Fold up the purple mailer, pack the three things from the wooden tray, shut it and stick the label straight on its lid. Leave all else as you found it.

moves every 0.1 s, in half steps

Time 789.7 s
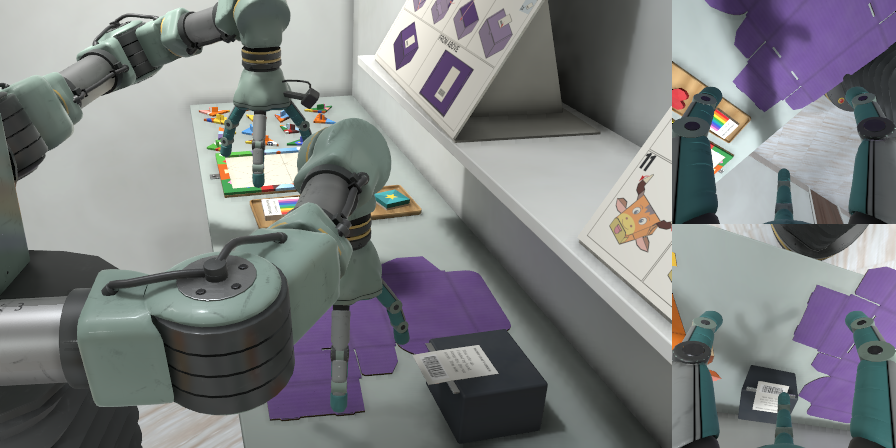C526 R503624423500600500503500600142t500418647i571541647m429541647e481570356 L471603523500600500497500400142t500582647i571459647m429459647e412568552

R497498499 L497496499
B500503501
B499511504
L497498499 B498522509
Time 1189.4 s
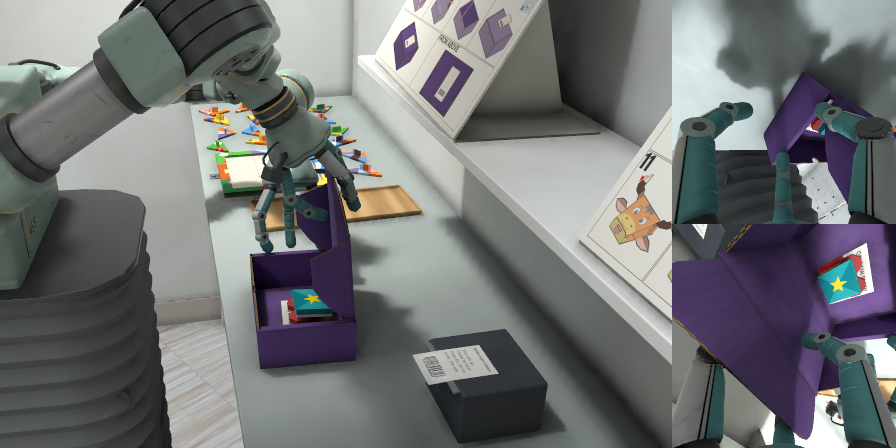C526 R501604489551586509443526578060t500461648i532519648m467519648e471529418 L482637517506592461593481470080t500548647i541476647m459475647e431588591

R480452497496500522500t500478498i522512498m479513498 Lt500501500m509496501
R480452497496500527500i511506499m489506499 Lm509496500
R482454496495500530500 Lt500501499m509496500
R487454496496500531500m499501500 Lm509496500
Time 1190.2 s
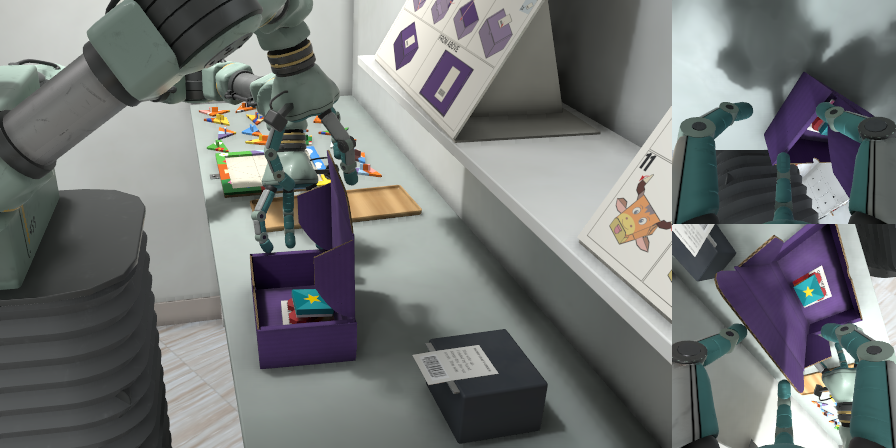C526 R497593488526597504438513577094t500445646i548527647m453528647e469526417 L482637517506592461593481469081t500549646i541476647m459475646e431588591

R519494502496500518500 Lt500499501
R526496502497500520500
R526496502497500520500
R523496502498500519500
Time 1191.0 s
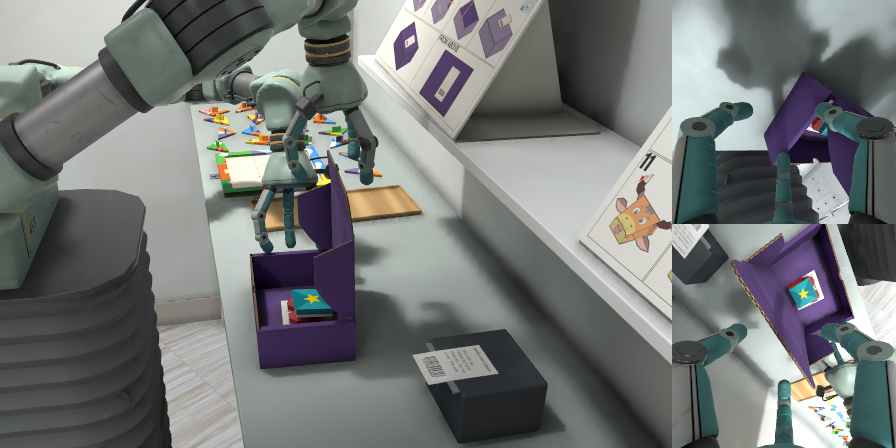C526 R502592489511599502436506577094t500445646i548527647m453528647e471529422 L482637517506592461593481469080t500548647i541476647m459475646e431588591

hold
hold
Rt500509500i493496500m507496500 Lt500499500
Rt500512500i490494500m510494500 Lt500498500m508498501
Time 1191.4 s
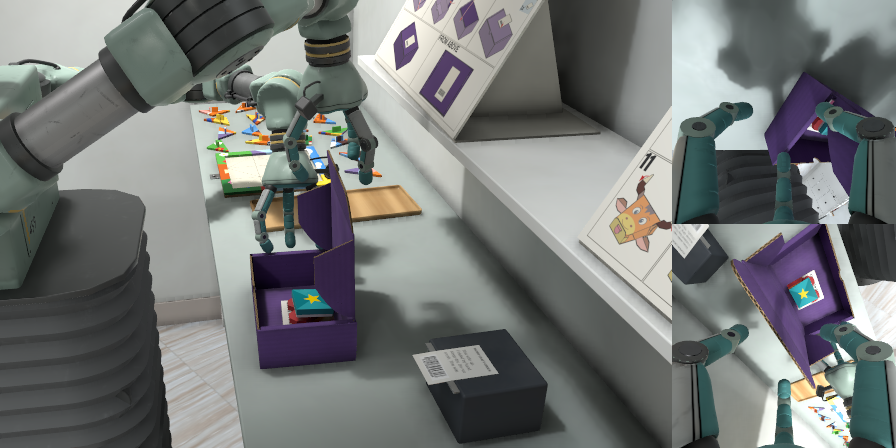C526 R502592489511599502436506577086t500450647i544526647m456526647e471530422 L482637517506592461593481469081t500549647i541476647m458476647e431588591

R499498498501500497500t500512500i490494500m510494500
R496500497502500495500t500512500i490494500m510494500
R496500497501500493500t500511500i489494500m511494500
R496500497501500493500t500512500i489494500m511494500
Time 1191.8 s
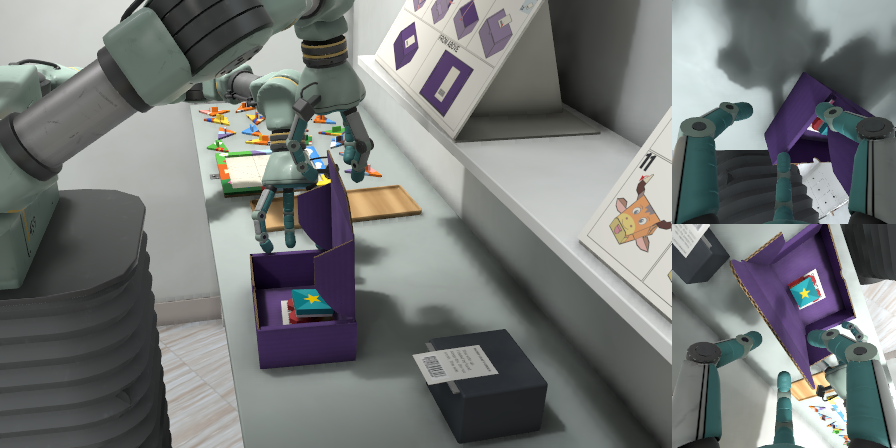C526 R501592489513599502437507577056t500465647i532518647m468519647e471529421 L482637517506592461593481469080t500549647i541476647m459476647e431588591

R496500497501500493500t500512500i489494500m511493500
R496500497503500492500t500512500i489493500m511493500
R495500498503500492500t500512500i489493500m511493500
R495500498503500492500t500510500i489494499m511494499
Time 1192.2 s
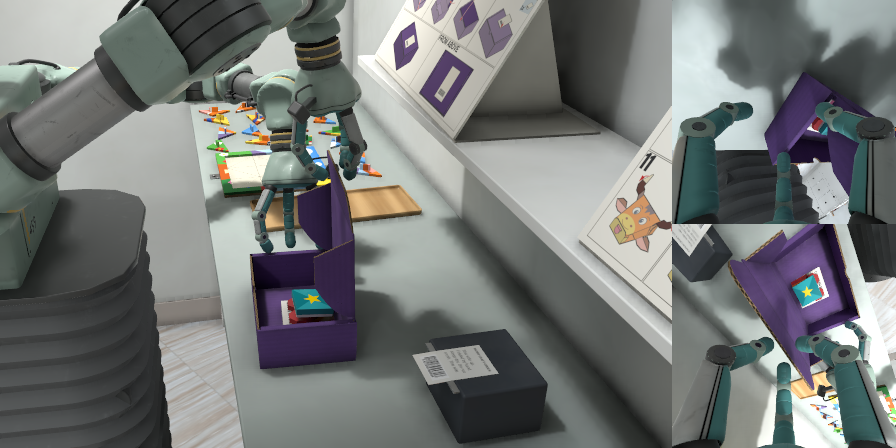C526 R501592489517598503437509577027t500480647i519511647m481511647e471529420 L482637517506592461593481469080t500549647i541476647m459476647e431588591

R496500497501500493500t500507498i491495496m510495496
R496500497501502493500t500503500i497498500m503498500 Lt500497500m507498501
R496502497501502493500t500505498i493496497m507496497
R496502497501500493500t500512494i486492492m514492492
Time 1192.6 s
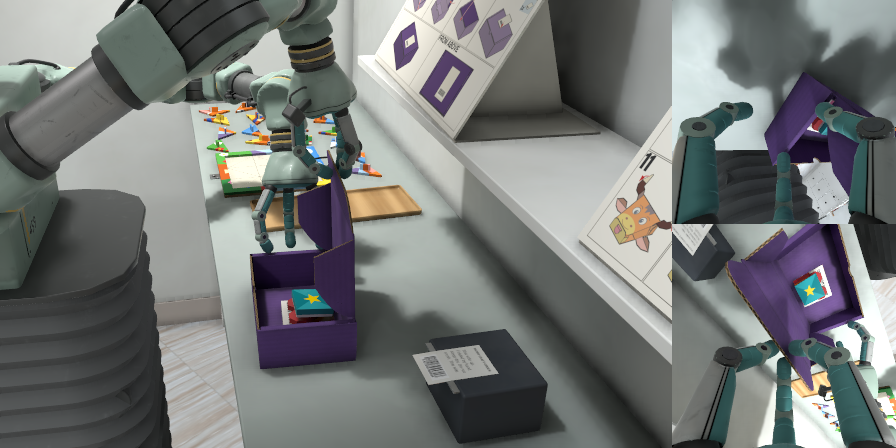C526 R501593489521598503438511578009t500487645i511506645m489506645e470528419 L482637517506592461593481469080t500548647i541476647m458476647e431588591

R496500497502500495500t500501500i498499500m502499500 Lm507499500
Rt500502500i497498499m503499499
hold
R499500498
Rt500500501i498499499m501501500
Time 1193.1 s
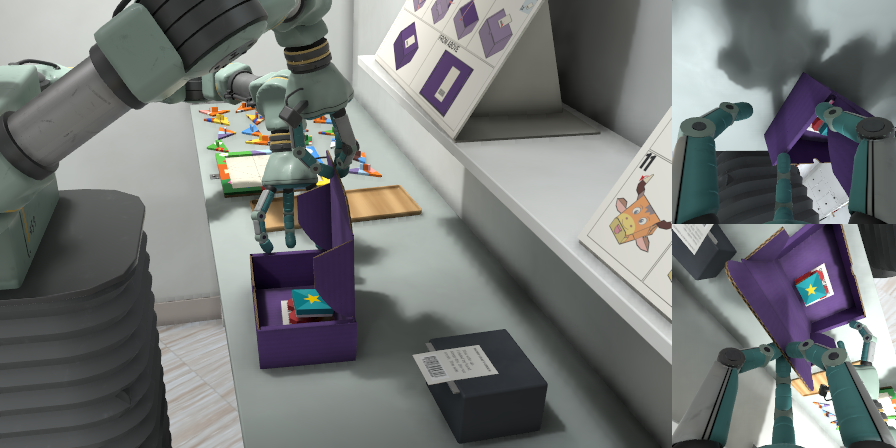C526 R500593489523597504438512578005t500489645i510506645m492504644e470527418 L482637517506592461593480469081t500548647i541476647m458475646e431588591

Rt500499501i499500500m499501501 Lm508499501
Rt500498501i501500501m498502502
Ri501501501
Rt500498500i501501501m498502501 Lm508500502
Rm499501501
Rm498502501
Rt500499501
Rt500498501i502501501m498502501 Lt500497500
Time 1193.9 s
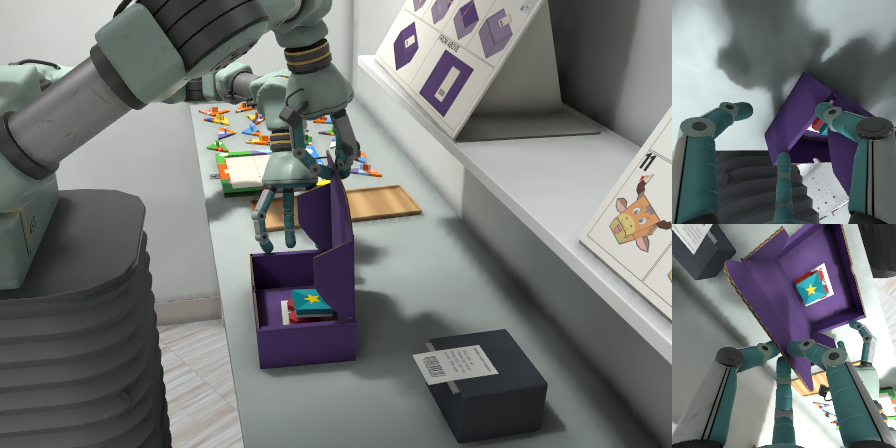C526 R500593489523597504438512578011t500486646i511507646m488507646e470528418 L482637517506592461593481469080t500548647i541476647m458476647e431588591

hold
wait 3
L499498498500500500500
hold
hold
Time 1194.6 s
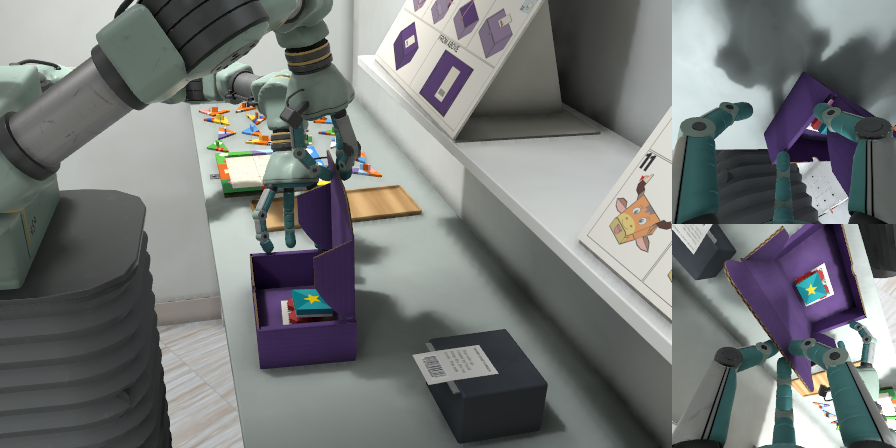C526 R501593489523597504438512578013t500485647i513507647m487508647e470528418 L482637517505591460593481469078t500546647i541476647m460475648e431588591

hold
Lm506501500
L497504499t500502500m506501499
R496498497 L497514499507500496500m505502499
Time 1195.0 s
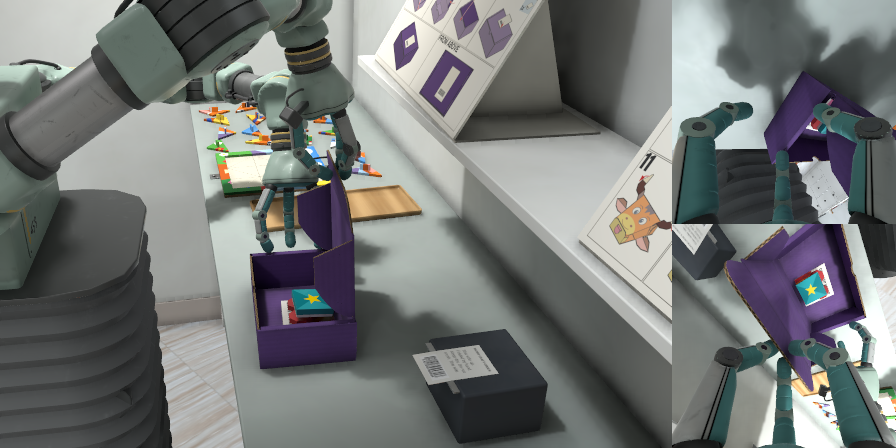C526 R500593489523597504438512578013t500485647i513507647m487508647e470527418 L482637517505591460593481469078t500546647i541476647m461475647e431588591

R495498498501500497500 L496522497511498495500t500502500m504502499
L496524497m503502499
R496498497 Lt500501500
hold
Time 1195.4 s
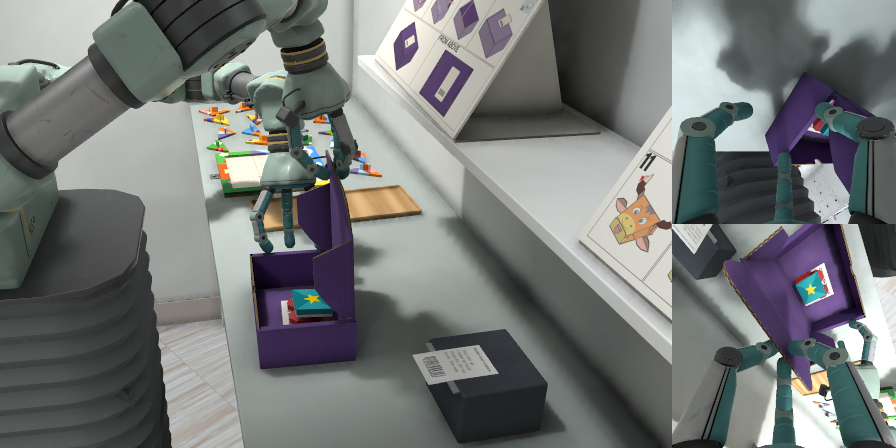C526 R500593489524597504438512578014t500485647i513507647m487508647e470527418 L482637517507592462593480469080t500548646i541476647m459477645e431588591

Lm504499502
L501520497
hold
Rt500505500i496497500m505497500 Lm504498503
R496498497500500496500
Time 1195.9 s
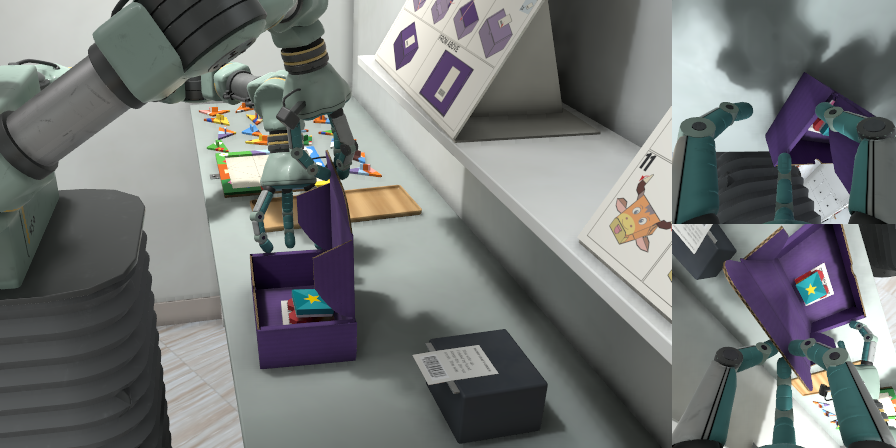C526 R500593489524597504438512578012t500486647i512507647m488507647e470527418 L482638517507592462593480469080t500548646i541476647m458477645e431588591

R494498496502500490500t500505500i495497500 Lm505498503
R488500495503500479500t500505500m505497500 Lm505498503
R484500495505500470500t500506499i500500499m501500499 Lm505498503
R479502495507498465500t500506499i500500499 Lm505498503
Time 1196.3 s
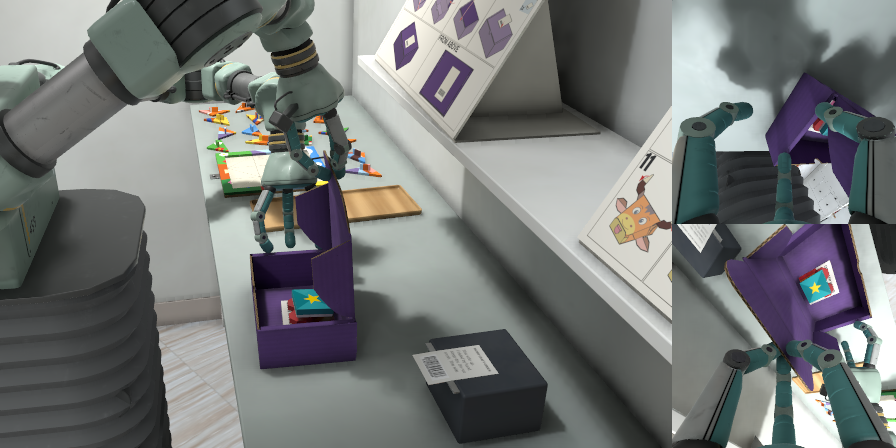C526 R499593489532594505439517578004t500491647i510506648m492504648e469525417 L482637517506592461593480469080t500548646i541476647m458477646e431588591

R477502494506498463500t500506496i491494495m509495495
R479502495507500465500t500512492i481489489m517490489
R482502496506500468500t500518488i474485482m524486482 Lm505497503
R487504496505500475500i474485481m523487482
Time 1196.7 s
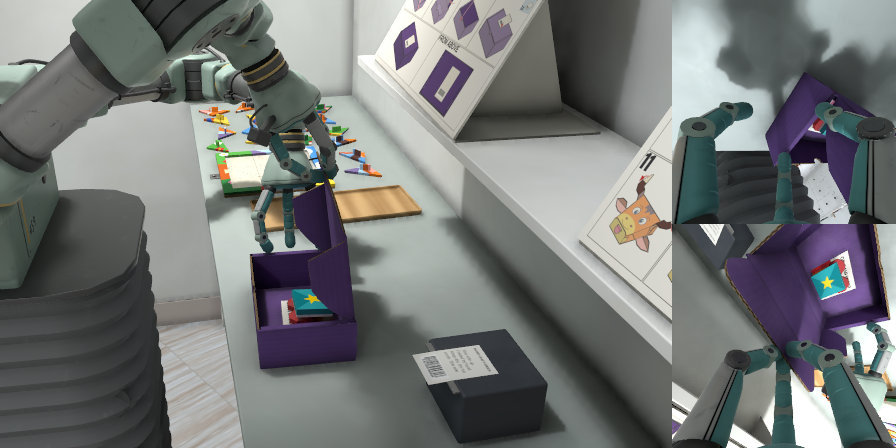C526 R496593488549587508443525578000t500493646i509505647m494502646e466522416 L482637517506592461593481469080t500548646i541476647m458477646e431588591

R494506496503500480500
R501508497502500486500i475486482 Lt500499501
R506512499502500490500
R513514500
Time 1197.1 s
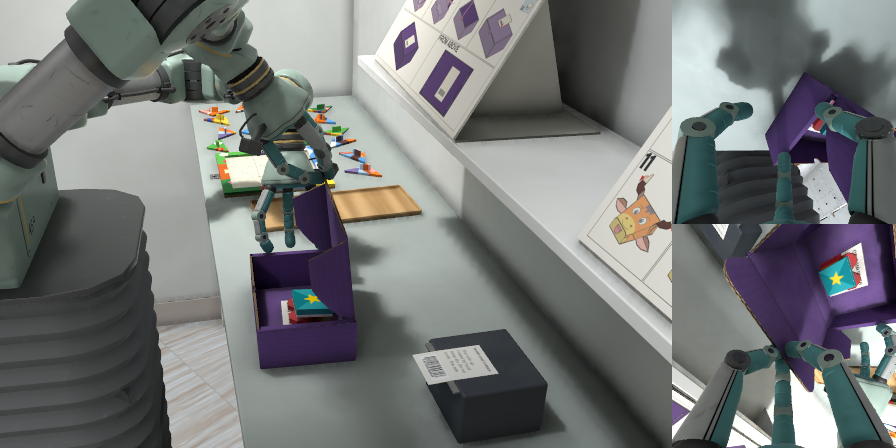C526 R496594488557581510445529578000t500493646i509505646m494502645e465521417 L482637517506592461593481469080t500548647i541476647m458477647e431588591

R515518499 Lm505496502
R515518499
Lm504496502
Lt500500499
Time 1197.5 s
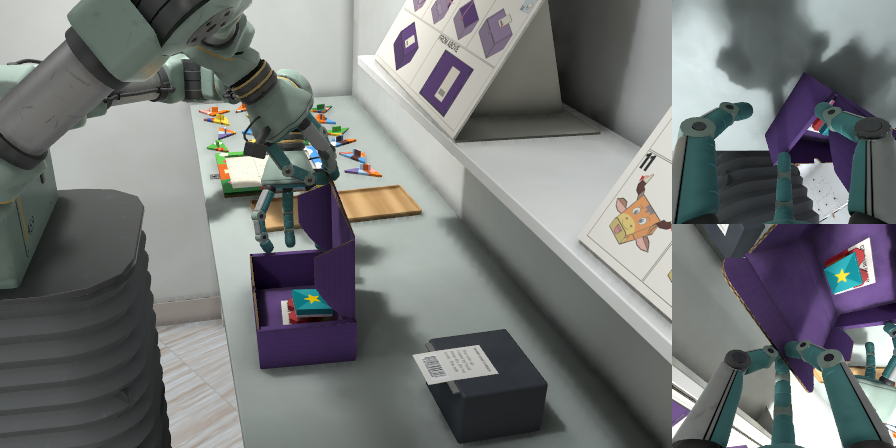C526 R497594489559580510446530579000t500493646i508504646m494501645e466522417 L482637517506592461593481469080t500548647i541476647m459476647e431588591

hold
hold
hold
R503522496500502500500
R503528496499500498500 Lm504495502
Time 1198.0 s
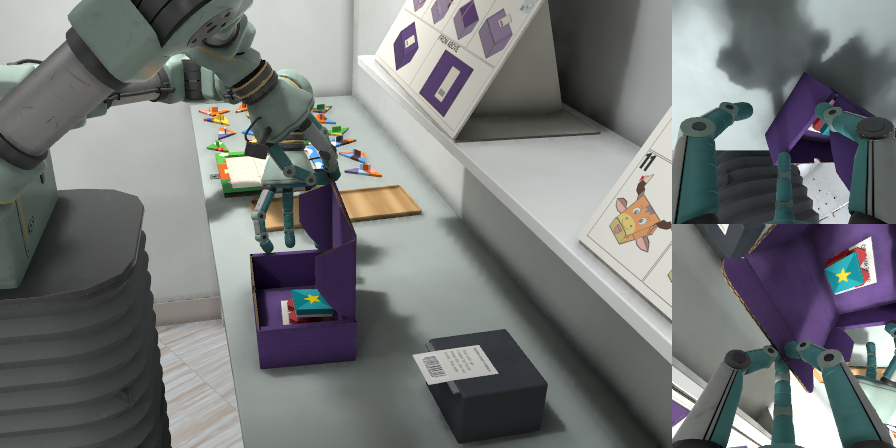C526 R498594489559580511446530579000t500493646i508504646m494501645e466522417 L482637517506592461593481469079t500548646i541476647m459477647e432588591

R505534497501500497500 Lm503495502
R508536498500500496500
R513534500
R515532499500500496500
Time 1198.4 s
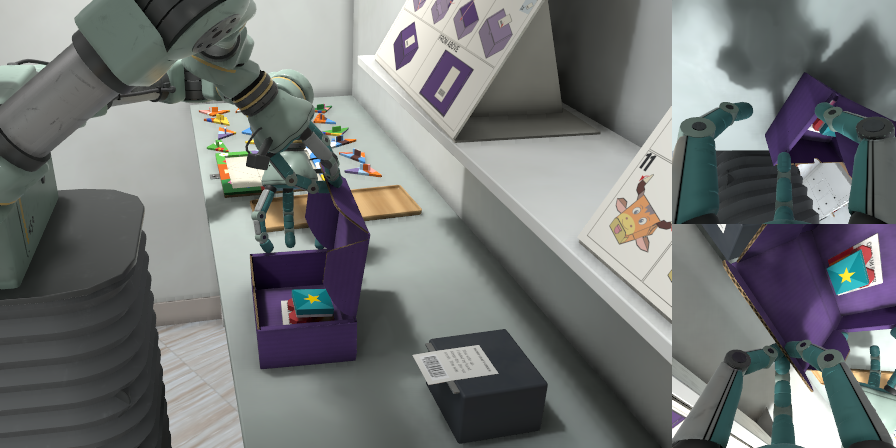C526 R499598489561578511447531579000t500493646i509505647m494501645e467523418 L482637517506592461593481469080t500548646i541476647m459476646e432588591

R513534500500500496500 Lm503495502
R511534499
R508530498
hold
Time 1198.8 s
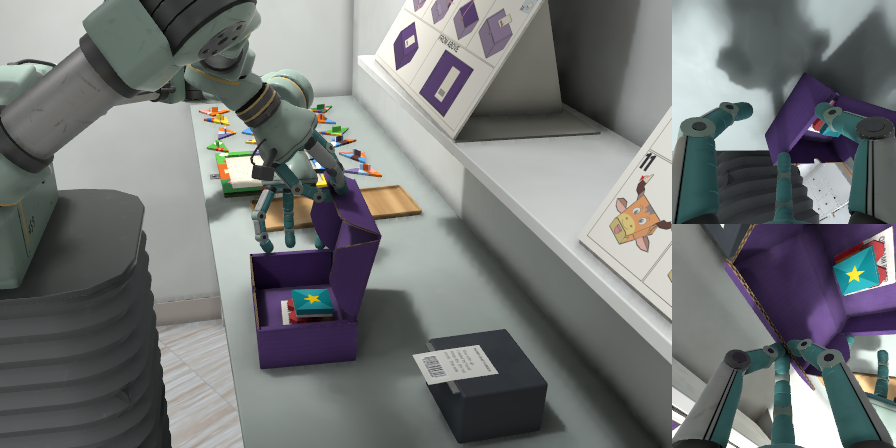C526 R501601489564576511448533579001t500493646i511505648m494501645e468525420 L482637517506592461593481469080t500548646i541476647m458476646e432588591

R501516497499500503500i473485480
hold
hold
Lm503494502
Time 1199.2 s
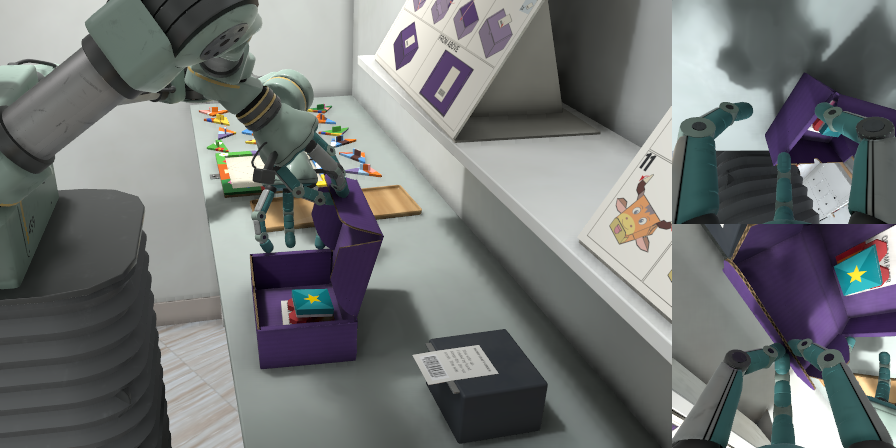C526 R501601489565575511448533579001t500493646i511506648m494501645e468525420 L482637517506592461593481469080t500548646i541476647m458476646e432588591

R501512497m522490484
R504514498t500513492i478488485m517493489
R507518496t500504497i489494493m506499497
R508524498t500497500i497499497m497504501
R508532498t500497501i498500498
